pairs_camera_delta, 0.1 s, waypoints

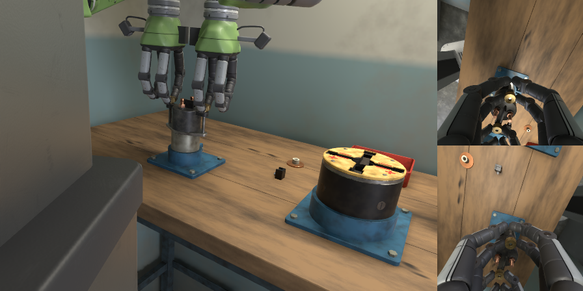R -8 -76 623, -8 94 33, -28 30 -91, 0, tips 18 -10 144, 18 6 143, -18 17 146, -18 -16 146. L -114 -103 675, -7 94 34, 28 -31 91, 0, tips 18 10 144, 18 -6 143, -18 -16 146, -18 17 146. Camera 274, 7 -94 -34

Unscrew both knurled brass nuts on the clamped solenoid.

R: position x=+0 y=-1 z=+3 rotation rx=+1.0 ry=-13.7 rz=-4.9 grip=+10 thumb thumb_x=+0 thumb_y=-4 thumb_z=+1 index index_x=+0 index_y=+6 index_z=+2 middle middle_x=+0 middle_y=-5 middle_z=-1 ring ring_x=+0 ring_y=+3 ring_z=-1 | L: position x=-1 y=+1 z=-4 rotation rx=+1.0 ry=-13.8 rz=-4.8 grip=+9 thumb thumb_x=+0 thumb_y=+4 thumb_z=+1 index index_x=+0 index_y=-6 index_z=+2 middle middle_x=+0 middle_y=+4 middle_z=-1 ring ring_x=+0 ring_y=-5 ring_z=-1
